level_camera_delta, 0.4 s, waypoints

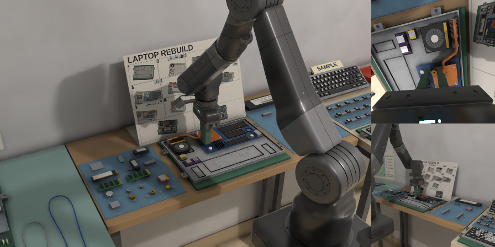R 59 794 1196, 0 100 0, -34 0 94, 19. Base. Camera 835, 0 52 85, 100 1 0

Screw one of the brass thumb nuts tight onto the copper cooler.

R501500501501390500500 B500500500
